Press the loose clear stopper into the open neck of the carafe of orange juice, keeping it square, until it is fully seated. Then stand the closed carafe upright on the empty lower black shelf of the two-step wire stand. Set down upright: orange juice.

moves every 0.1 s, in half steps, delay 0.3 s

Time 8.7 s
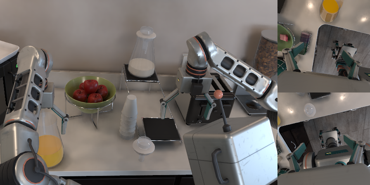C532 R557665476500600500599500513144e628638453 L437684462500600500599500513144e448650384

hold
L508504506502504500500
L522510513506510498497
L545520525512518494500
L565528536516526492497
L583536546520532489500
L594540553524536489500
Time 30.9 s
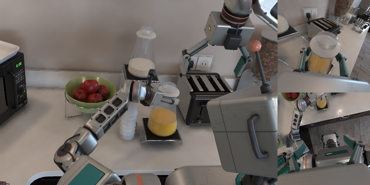C532 R560606450497597524599500513144e632587420 L554698556565544563570499428084e466701451

L498508500498500500534
hold
L500504500
hold
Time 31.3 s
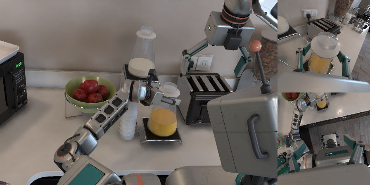C532 R560606450497597524599500513144e632587420 L554698556564544563570500428124e466701451

L494496492
L481492483
L463482465
L446474450e443490460
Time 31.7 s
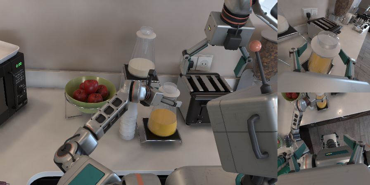C532 R560606450497597524599500513144e632587420 L554698556565544562570499428125e466701451

L434466436e430484450
L428464430
L428464428
L430466432
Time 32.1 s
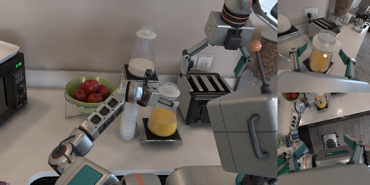C532 R560606450497597524599500513144e632587420 L546694548564544563570500429125e458700446

L440470442
L455476453
L471484471
L486492484
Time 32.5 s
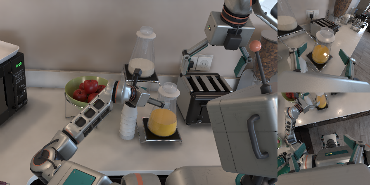C532 R560606450497597524599500513144e632587420 L536689538564544563570500429125e447697436

hold
hold
hold
hold
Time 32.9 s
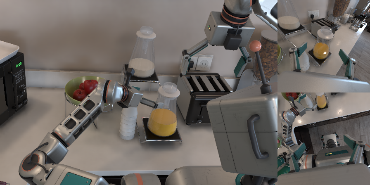C532 R560606450497597524599500513144e632587420 L531686533564544563570500429125e443696432

hold
L500502502
L500504502
hold
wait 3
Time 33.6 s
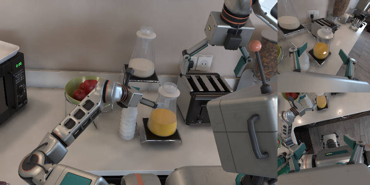C532 R560606450497597524599500513144e632587420 L530687533565544562570499428125e444697432

hold
hold
hold
hold
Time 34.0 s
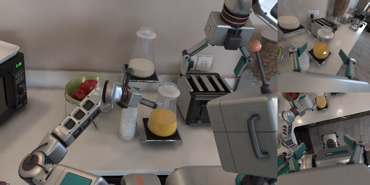C532 R560606450497597524599500513144e632587420 L531687533565544562570499428125e444697432

hold
hold
hold
hold
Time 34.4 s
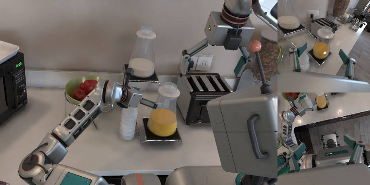C532 R560606450497597524599500513144e632587420 L531687533565544562570499428125e444697432

done
